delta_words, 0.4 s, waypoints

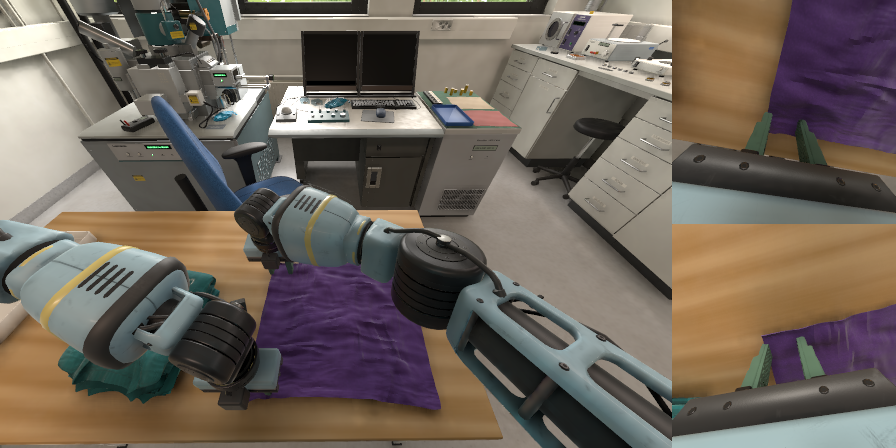R -137 502 345, 0 100 9, 100 0 0, 35. L -142 503 96, 0 100 -3, 100 0 0, 34. Base. Head 0 45. Camera 517, 0 70 71, 100 0 0

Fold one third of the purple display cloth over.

R right 1 down 2 away 1 tipaway 0 close 3 L down 3 away 1 tipaway 0 open 1
